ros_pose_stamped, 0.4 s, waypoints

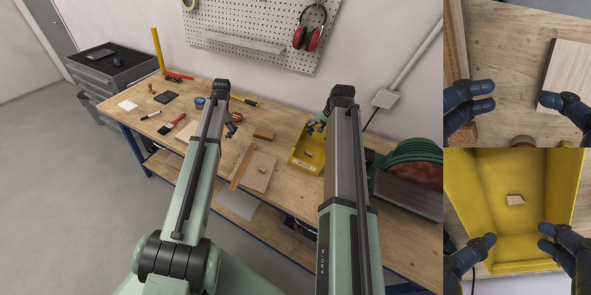R 774 -1 155, 25 0 -97, 7 100 2, 49, tips 0 -34 145, 12 32 146, -12 33 146. L 565 388 125, 0 0 -100, -11 99 0, 46, tips 0 32 130, 12 -31 131, -12 -31 131. Camera 27 43 733, 57 36 -74, 54 -84 0
right_pose: {position: {x: 0.7738, y: -0.0014, z: 0.1553}, orientation: {x: 0.038, y: 0.991, z: 0.003, w: 0.125}}
right_gripper: {position: 0.0493}
right_thumb: {thumb_x: 0.0000, thumb_y: -0.0339, thumb_z: 0.1452}
right_index: {index_x: 0.0115, index_y: 0.0323, index_z: 0.1461}
right_middle: {middle_x: -0.0115, middle_y: 0.0327, middle_z: 0.1464}
left_pose: {position: {x: 0.5653, y: 0.3884, z: 0.1248}, orientation: {x: 0.057, y: -0.998, z: 0.001, w: 0.000}}
left_gripper: {position: 0.0463}
left_thumb: {thumb_x: 0.0000, thumb_y: 0.0321, thumb_z: 0.1299}
left_index: {index_x: 0.0115, index_y: -0.0314, index_z: 0.1309}
left_middle: {middle_x: -0.0115, middle_y: -0.0312, middle_z: 0.1309}

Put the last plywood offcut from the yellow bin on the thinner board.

right_pose: {position: {x: 0.7838, y: -0.0004, z: 0.0221}, orientation: {x: 0.034, y: 0.991, z: 0.005, w: 0.126}}
right_gripper: {position: 0.0496}
right_thumb: {thumb_x: 0.0000, thumb_y: -0.0342, thumb_z: 0.1451}
right_middle: {middle_x: -0.0115, middle_y: 0.0331, middle_z: 0.1465}
left_pose: {position: {x: 0.5654, y: 0.3885, z: 0.1247}, orientation: {x: 0.057, y: -0.998, z: 0.001, w: 0.000}}
left_gripper: {position: 0.0464}
left_thumb: {thumb_x: 0.0000, thumb_y: 0.0320, thumb_z: 0.1299}
left_index: {index_x: 0.0115, index_y: -0.0322, index_z: 0.1308}
left_middle: {middle_x: -0.0115, middle_y: -0.0318, middle_z: 0.1308}
